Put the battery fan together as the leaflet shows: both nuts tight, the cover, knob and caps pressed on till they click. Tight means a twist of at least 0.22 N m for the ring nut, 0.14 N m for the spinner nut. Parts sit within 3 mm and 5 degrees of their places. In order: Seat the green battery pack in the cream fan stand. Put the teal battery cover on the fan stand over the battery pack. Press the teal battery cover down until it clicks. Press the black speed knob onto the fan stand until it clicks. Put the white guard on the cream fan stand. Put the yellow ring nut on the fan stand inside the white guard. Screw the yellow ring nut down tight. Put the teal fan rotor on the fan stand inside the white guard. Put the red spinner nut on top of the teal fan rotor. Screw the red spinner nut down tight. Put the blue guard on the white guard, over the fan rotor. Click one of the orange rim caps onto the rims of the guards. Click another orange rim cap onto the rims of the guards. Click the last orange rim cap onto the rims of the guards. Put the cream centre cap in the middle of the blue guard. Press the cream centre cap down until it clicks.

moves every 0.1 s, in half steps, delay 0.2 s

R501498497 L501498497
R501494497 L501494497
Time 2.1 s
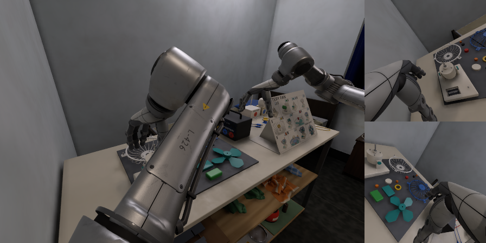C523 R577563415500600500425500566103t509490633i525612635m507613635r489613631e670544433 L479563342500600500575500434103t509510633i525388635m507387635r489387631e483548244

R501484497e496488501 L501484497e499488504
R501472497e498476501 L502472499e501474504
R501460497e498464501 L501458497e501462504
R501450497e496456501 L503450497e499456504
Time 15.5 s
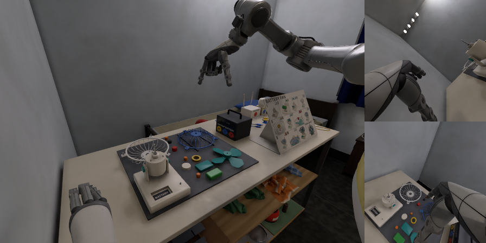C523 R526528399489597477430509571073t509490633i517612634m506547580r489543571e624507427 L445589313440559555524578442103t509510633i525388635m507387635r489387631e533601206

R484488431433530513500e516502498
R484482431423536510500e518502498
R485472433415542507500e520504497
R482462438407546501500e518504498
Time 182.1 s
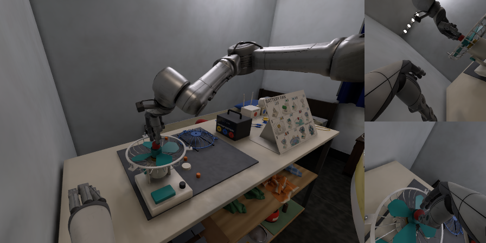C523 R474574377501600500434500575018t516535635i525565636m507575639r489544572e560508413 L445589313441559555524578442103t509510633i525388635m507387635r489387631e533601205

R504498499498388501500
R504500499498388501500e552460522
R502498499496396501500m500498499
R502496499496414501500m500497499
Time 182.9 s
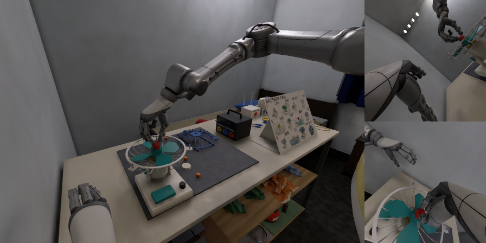C523 R474574377501600501414501448014t516536635i525565636m507567636r489544572e573492419 L445589313440559555524578442103t509510633i525388635m507387635r489387631e533601206

R504500499499424498500m500500499
R503500497499408498500m500501500
R502500495499396498500m500502501
R502498495499390498500e408540443
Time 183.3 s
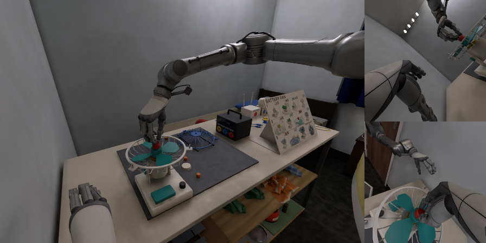C523 R474574378500600501448501415012t516536635i525565636m507564634r489544572e569500418 L445589313440559555524578442103t509510633i525388635m507387635r489387631e533601206

R503498497499390498500
R504498499501404497500
R506500498503426497500e428508441
R504500499503458497500
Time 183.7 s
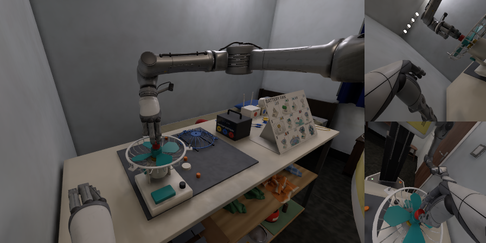C523 R474573377499600499524499403013t516536635i525565636m507565635r489544572e553510408 L445589313440559555524578442103t509510633i525388635m507387635r489387631e533601206

hold
R505498502
hold
R504502501
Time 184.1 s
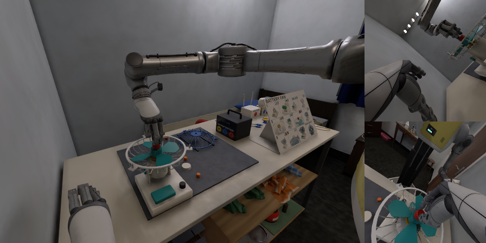C523 R474574377500600500548500412013t516536635i525565636m507565635r489544572e544511401 L445589312440559555524578442103t509510633i525388635m507387635r489387631e533601205

R503512501
R503520501500508500500
R503522501500536500500e522508520
R501524502500566500500
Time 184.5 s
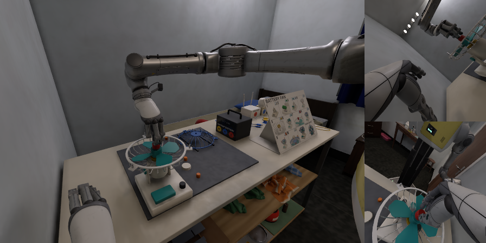C523 R475574377500600500546500411013t516536635i525565636m507564634r489544572e544511401 L445589312440559555524578442103t509510633i525388635m507387635r489387631e533601205

R501524504500590500500m500502502
R502524506500606500500t500501500m500502503e586494563
R504524505500612500500e590478557 Le499502503
R504524505498608501500m500503504e577462545
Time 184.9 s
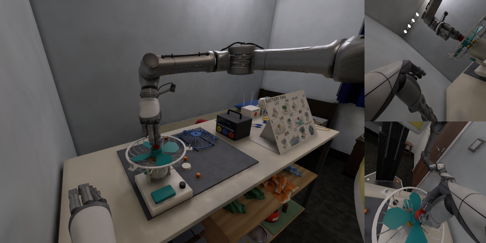C523 R474574377500600501487501401012t516536634i525565636m507564633r489544572e558508412 L445589312440559555524578442103t509510633i525388635m507387635r489387631e533602206

R503524503496592501500e549448525
R504524505497576499500m500505504e529440509
R504524505497568499500t500499500i501500500
R505524502497566499500m500506505e520490508
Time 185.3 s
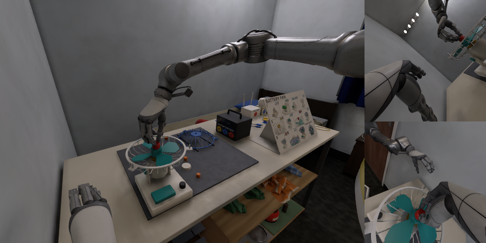C523 R474574377499600501432501427011t516536634i525565636m507563634r489544572e569499418 L445589312440559555524578442103t509510633i525388635m507387635r489387631e533601206

R507524502497564499500m500507505e528552518
R507524502497564499500m500508505e531598523
R508524504497574499500i499500500m501509506e519606512 Le500500500
R507524502500592500500m501510506
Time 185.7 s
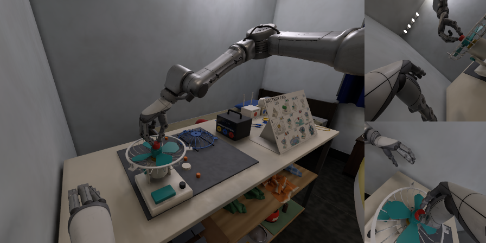C523 R474574377500600501406500466011t516536634i526565636m506562634r489544572e573495420 L445589312441559555524578442103t509510633i525388635m507387635r489387631e533601206

R507524502500606500500m501510506
R505524502497612499500m501511506e446558472
R505524502497614499500e424542459
R504524501497614499500t500499501m500512506e418528453
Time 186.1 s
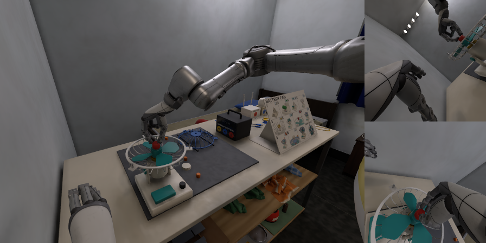C523 R474574377499600501405499533011t516536634i525565636m507562634r489544572e573512420 L445589312440559555524578442103t509510633i525388635m507387635r489387631e533601206

R504524501499606498500m500513507e418520448
R504524501499590498500m500514507e427514449
R504520501499564498500m500515507e448508461
R504508501499534498500
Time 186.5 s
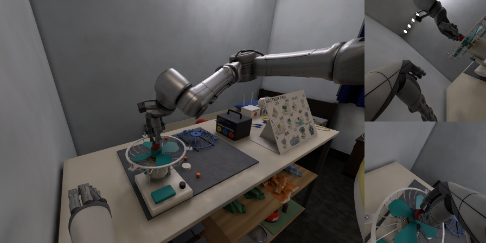C523 R474574377499600500463499593011t516536634i525565636m507562634r489544572e554516409 L445589312440559555524578442103t509510633i525388635m507387635r489387631e533601206

R505498502499500498500m501516507
R505496502500464500500m501516506
R505498502498432501500m501512504
R504496501498408501500m500493497e567478546
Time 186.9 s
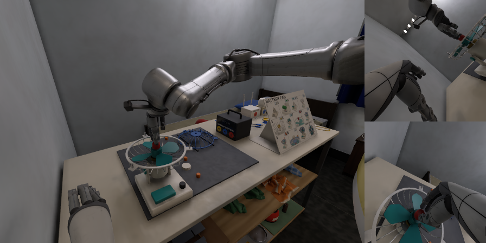C523 R474574377501600500465500594018t516536635i525565636m507576641r489544572e553515408 L445589313441559555524578442103t509510633i525388635m507387635r489387631e533601206

R504496499498394501500m499489495
R503496497499388503500m499490496e584480547
R504498499499388503500
R502498499498388501500t500501499m500498499e558460526 Le496504501
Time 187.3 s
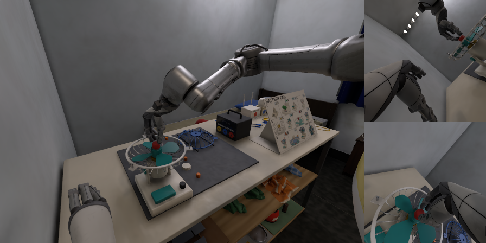C523 R474574377502600500417501556015t516535635i525565636m507568637r489544572e564511416 L445589313440559555524578442103t509510633i525388635m507387635r489387631e534600206

R502496499498394501500
R501496497496408501500
R501498497496422501500
R502498499498428501500m501497499
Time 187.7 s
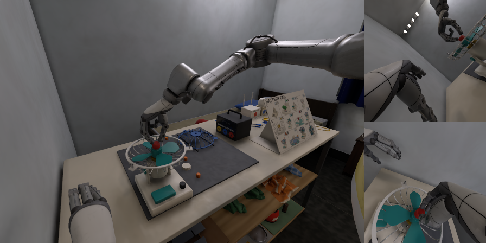C523 R475574377501600501404502473013t516536634i525565636m506567636r489544572e575499421 L445589313440559555524578442103t509510633i525388635m507387635r489387631e533601206

R500496500501430502500m501497499e476512492
R501496497498428501500i501500500m500496498e478572497
R505500496497424499500m500498499e469586492
R506500498499410498500m500501500
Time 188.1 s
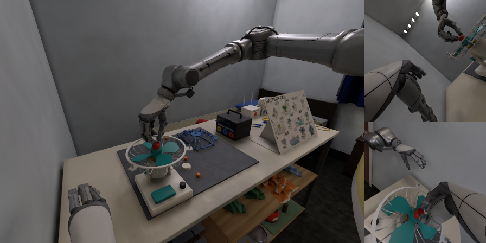C523 R474574377500600501426501433012t516536634i525565636m507565635r489544572e572496419 L445589312440559555524578442103t509510633i525388635m507387635r489387631e533601206

R503498497500396500500
R501498496499388498500
R503498497501392497500i499500500e394514429
R503498497501406497500e412492431
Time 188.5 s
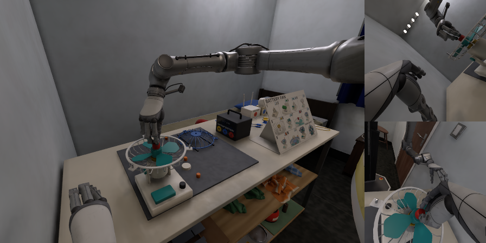C523 R474574377499600500496500400012t516536634i526565636m507565635r489544572e558512412 L445589313440559554524578442103t509510633i525388635m507387635r489387631e533601206

R504498499502426499500
R504498501504458499500
hold
hold
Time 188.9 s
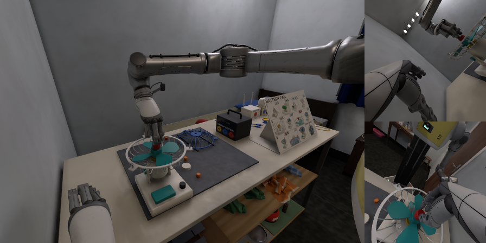C523 R474574377499600499545499411012t516536634i525565636m507565635r489544572e546512403 L445589312440559555524578442103t509510633i525388635m507387635r489387631e533601206

hold
R504510499
R504520499500504500500
R503520501500530500500e521508516
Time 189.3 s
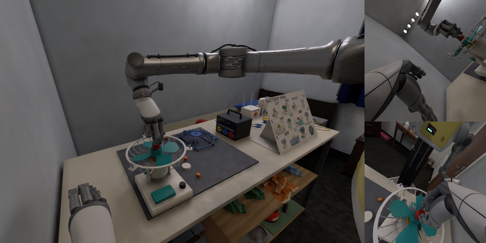C523 R475574377500600500547500412012t516536634i525565636m507564634r489544572e544512401 L445589313440559555524578442103t509510633i525388635m507387635r489387631e533601206

R501522502500564500500e541508539
R501522504500590500500t500500501m499502503e571504558
R501522504499604498500m499503504e588496562
R501522504499610498500e590486557
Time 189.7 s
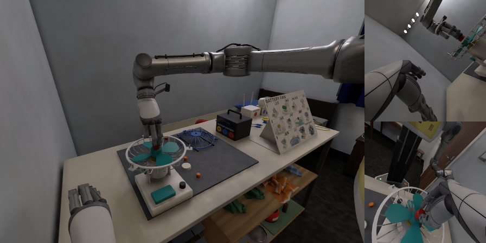C523 R474575377499600501518501402012t516536634i525565636m507563633r489544572e549511405 L445589312440559555524578442103t509510633i525388635m507387635r489387631e533601206

R502524506498610501500m500504504e581470548
R504524505498596501500m500505505e559448530
R504524505498580501500t500498501m501506505e534440513
R503524503497572499500m501507505e521452505
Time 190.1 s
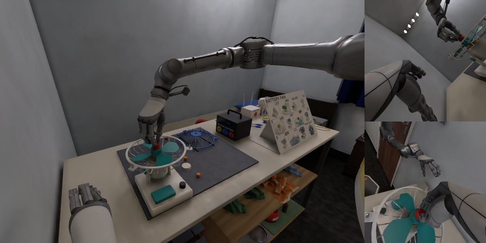C523 R474574377500600502438501422010t516537634i525566636m506562634r489544572e569501418 L445589312440559555524578442103t509510633i525388635m507387635r489387631e533601206

R505524502497570499500m501508505e526508512
R507526502497570499500t500498500m500510505e535572522
R507524502497572499500e527596516 Le504496501
R507524502498586501500m500511505e510592505
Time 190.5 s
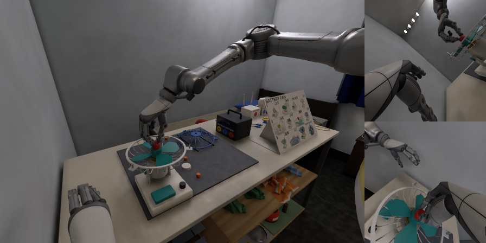C523 R474574377500600501410501457010t516537635i525565636m507561634r489544572e573495419 L445589312440559555524578442103t509510633i525388635m507387635r489387631e533601206

R507524502500602500500m500512506e487582492
R505524502497610499500t499497501e461566480
R503524503497612499500m501512506e437552467
R505524502499614498500t499496501m501514506e426544458
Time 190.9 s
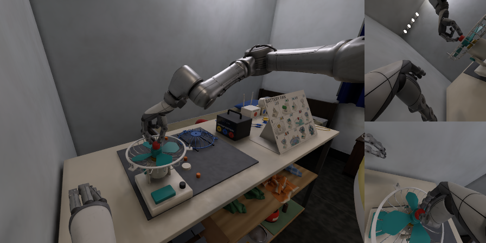C523 R474574377500600501402500521010t516537634i525566636m506562634r489544572e575511421 L445589312440559555524578442103t509510633i525388635m507387635r489387631e533601206

R504524501499612498500e418540448
R504524501499600498500m500515507e427530449
R504524501499582498500m500516507e433496454
R504514501502552499500e457462473
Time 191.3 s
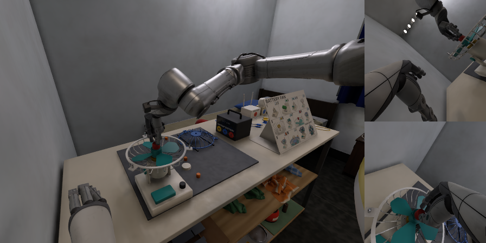C523 R474575377500600500455500589011t516536634i525565636m507562634r489544572e556519410 L445589312440559555524578442103t509510633i525388635m507387635r489387631e533601206

R504502501m501517507e476452487
R504496501500484500500t499496501m501518507e505462507
R505496502498450501500t500499500
R505494502498422501500t500502500m500494498
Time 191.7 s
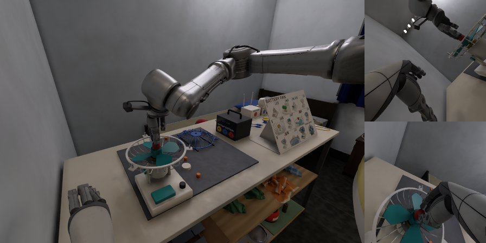C523 R474574377500600501475499597017t516534635i525565636m507570638r489544572e550512406 L445589312440559555524578442103t509510633i525388635m507387635r489387631e533602206

R506494498500402500500m500487495
R504496499500390500500
R502498499498388501500m500495498
R502498499496388501500m499498499
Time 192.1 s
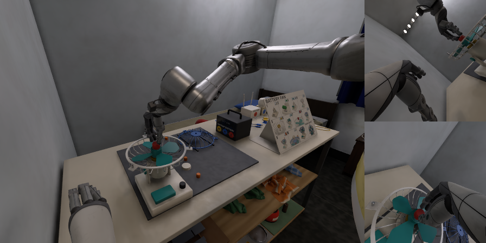C523 R475574377501600501418501557015t516535635i525565636m507567636r489544572e565507416 L445589313440559555524578442103t509510633i525388635m507387635r489387631e533601206

R502498499496388501500t500501499e550458521
R502496499497400503500
R501496497497418503500m500498499
R501496497498430501500
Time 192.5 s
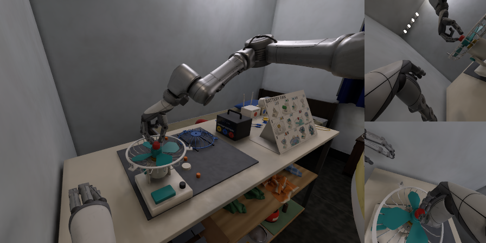C523 R475574377501600501402501482014t516536634i525565636m506567636r489544572e575499421 L445589313440559555524578442103t509510633i525388635m507387635r489387631e533601206

R500496500500434500500m501497499e476476487
R502496499500432500500e479528495
R503498497498428501500m500499500
R503500497499420498500
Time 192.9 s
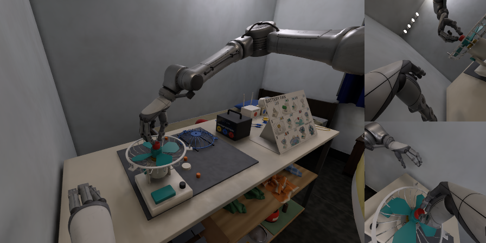C523 R474574378500600501423501436012t516536634i525565636m507565635r489544572e572495419 L445589312440559555524578442103t509510633i525388635m507387635r489387631e533601206

R503500497499406498500m500501500
R502498495499394498500e421552458
R503498497499388498500
R503498497501392497500e403522430
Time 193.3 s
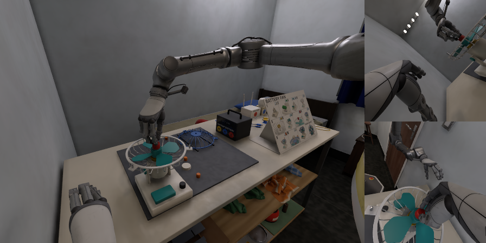C523 R474574377499600500469500405012t516536634i525565636m507565635r489544572e565505417 L445589313440559554524578442103t509510633i525388635m507387635r489387631e533601206

R505500496501408497500
R506498498501432497500
R504498501503466497500
R505498502
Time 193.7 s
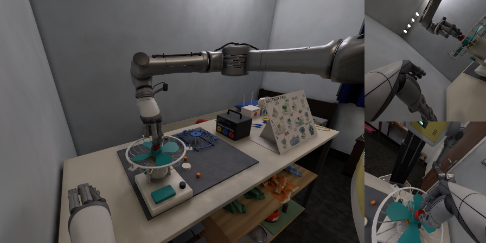C523 R474574377499600499539499408013t516536634i525565636m507565635r489544572e548510405 L445589313440559555524578442103t509510633i525388635m507387635r489387631e533601206

R505500502502498499500
hold
hold
R504512499
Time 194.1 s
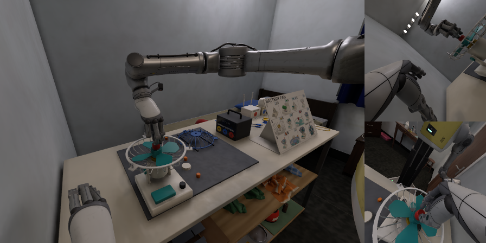C523 R475574377500600500548500412013t516536634i525565636m507565635r489544572e544511401 L445589313440559555524578442103t509510633i525388635m507387635r489387631e533601206

R504524499
R503528501e495512493
R503532503
R501532504m500502503
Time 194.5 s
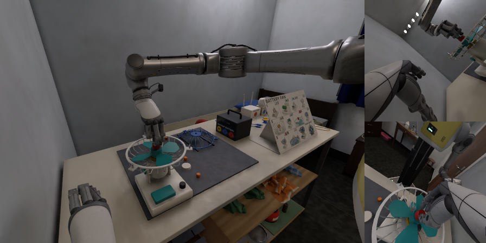C523 R475575376499600500548500412012t516536634i525565636m507564633r489544572e544511401 L445589312440559555524578442103t509510633i525388635m507387635r489387631e533601206

Rt500500501m500503504
hold
Rt500500501
R501534502501504497500m500504505
R501534502501520497500t500500501
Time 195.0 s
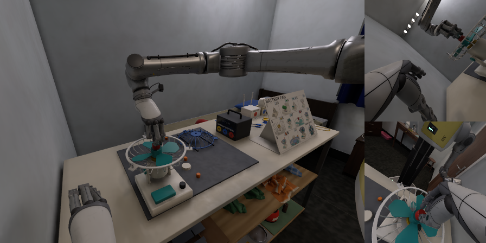C523 R475575377499600500548501412012t516536634i525565636m507564633r489544572e544511400 L445589312440559555524578442103t509510633i525388635m507387635r489387631e533601206

R501536504499540498500
R501536504499564498500e551514542
R501536504499582498500m500506506e565506551
R502536506497590499500e572502553
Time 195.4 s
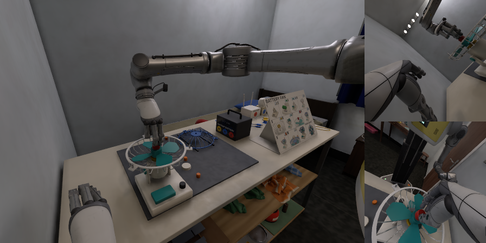C523 R475575376499600501530501404012t516536634i525565636m507563634r489544572e547511403 L445589312440559555524578442103t509510633i525388635m507387635r489387631e533601206

R502536506497592499500m500507506e577498549
R503536508499592498500e570484541 Le497500499
R503538508499592498500m500508506e557466531
R503536508497584499500m500509506e538458518
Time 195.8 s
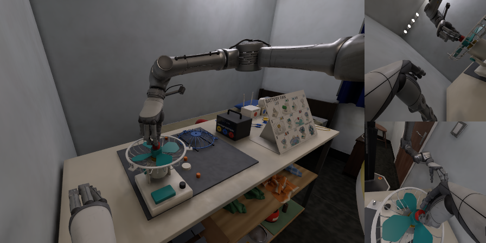C523 R474575376499600501466501406012t516536635i525565636m507563634r489544572e561508414 L445588312440559555524578442103t509510633i525388635m507387635r489387631e533601206

R503536508497572499500m500509507e518444504
R503536509497566497500m500510507e505448496
R506538506497562497500m500511507e506482500
R508538506499558496500
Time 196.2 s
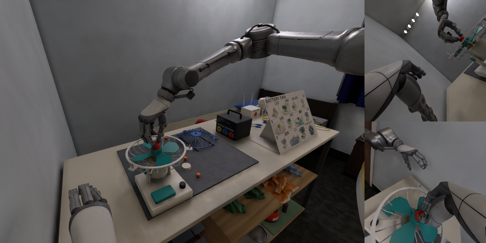C523 R474575376499600501420500441011t516536635i525565636m507562634r489544572e570495418 L445589312440559555524578442103t509510633i525388635m507387635r489387631e533601206

R508538506499562496500m501513507
R508538506497576497500m501514507
R508538506497588499500
R508538504497592499500t500499500m501515507e476572492
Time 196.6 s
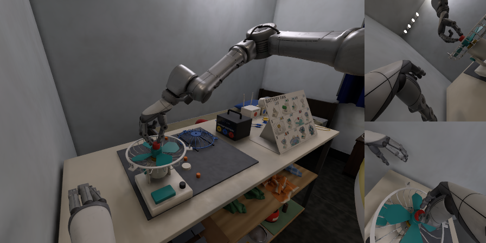C523 R474574377499600501401499490011t516537635i525565636m507562634r489544572e574499420 L445589312440559555524578442103t509510633i525388635m507387635r489387631e532601206

R508538504497592497500e457554481
R508538504497594497500m500515507e443546471
R510538503497594497500t500499500m500516507e434540464 Le502500499
R510538503497594497500e430540457
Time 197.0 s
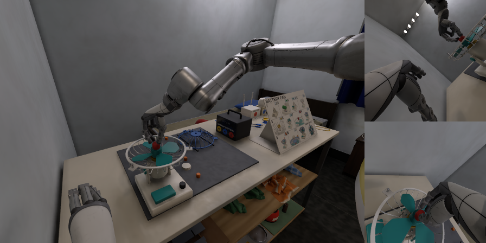C523 R474574377498600501411498546011t516536634i525565636m507563635r489544572e569506419 L445589312440559555524578442103t509510633i525388635m507387635r489387631e533601206

R510536503498590494500t500499500e436540457
R511536502498576494500m499515507e446536460
R508534504499558498500m499494497e456532465
R503532503501534497500t499495502i500499500m500488495
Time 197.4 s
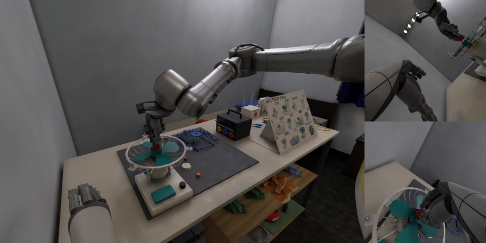C523 R474575377499600500457500590017t517539633i525566636m507578641r489544572e556511411 L445589312440559555524578442103t509510633i525388635m507387635r489387631e533601206

Rm500489495
Rt499495502
Rt499494502
R503528501i500499499
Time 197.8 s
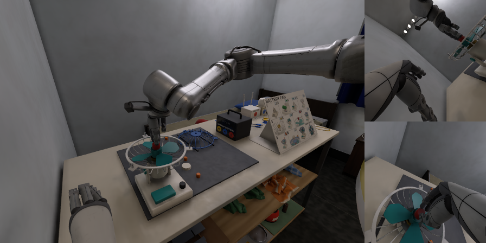C523 R475575377499600500476500597011t517538633i526565636m507566636r489544572e551513407 L445589312440559555524578442103t509510633i525388635m507387635r489387631e533601206

R504512501t499493503e495484498
R504498501502496499500e498462501
R504494499502474499500e510468511
R503494497500450500500t499493502
R506496498500434500500e548500534
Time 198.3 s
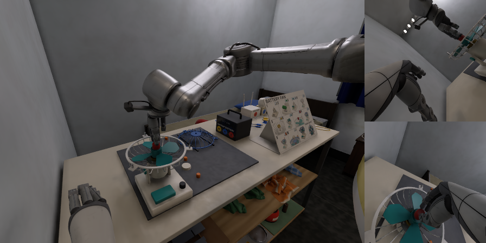C523 R475575378500600500475500597012t516537634i526565635m507566636r489544572e550509407 L445589313441559555524578442103t509510633i525388635m507387635r489387631e533601206

R504496501501428502500t500501500i500500501
R504498501499430503500t501504499
R502502499498442501500t501505498
R502504499498466501500
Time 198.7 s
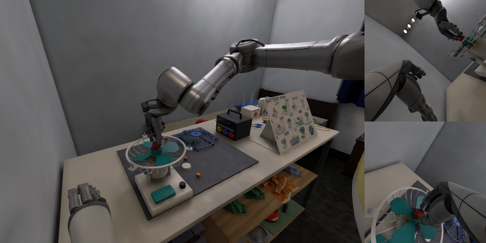C523 R475574377501600501432500573017t515532636i526565636m507566636r489544572e562506415 L445589313440559555524578442103t509510633i525388635m507387635r489387631e533600206

R502508499
R502516499
R502524499500500500500
R503532497i500501500
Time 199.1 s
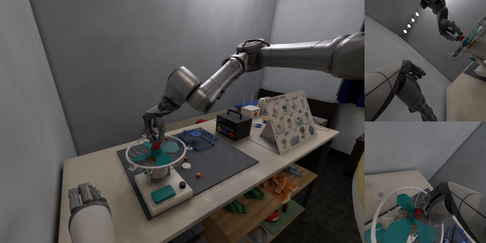C523 R475574377500600500418500557012t516536634i526564636m506564634r489544572e566507417 L445589313440559555524578442103t509510633i525388635m507387635r489387631e533600206

R506538498i500502500m501502502
R506540498i500503500m501503503
hold
Rm501504504
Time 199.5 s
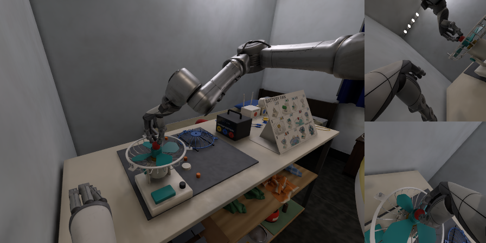C523 R474575377499600501418498557011t516536634i525564635m506564633r489544572e566508417 L445589312440559555524578442103t509510633i525388635m507387635r489387631e533600206

Rm501504505
R504540499497504497500t500501501i500503501
R506542498497516497500m501505505e487524492
R506544498497530497500i501502501m500506506e476528485
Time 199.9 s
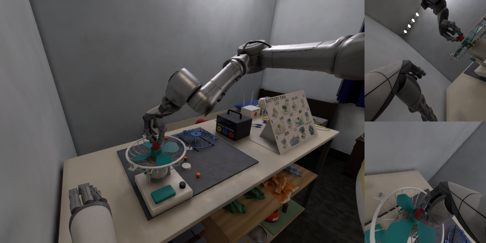C523 R474575378499600501418498557012t516535634i525564635m507563633r489544572e566508417 L445589312440559555524578442103t509510633i525388635m507387635r489387631e533600206

R506544498497546499500i500499500m500507506e465532478
R506546498497560499500e453536470
R506546498497566497500m500508506
R506546498499564496500i500499500
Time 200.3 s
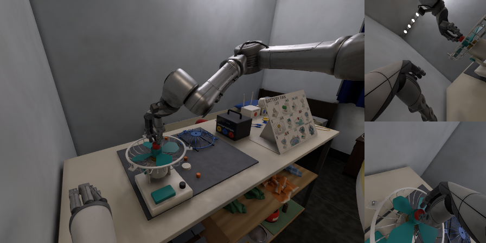C523 R474575377498600501434498575012t516537634i526566636m507563634r489544572e561509414 L445589312440559555524578442103t509510633i525388635m507387635r489387631e533601206

R499502503500498500500m499508506
Rt500499501m499509506
Rt500498501m500509505
Rm500497498
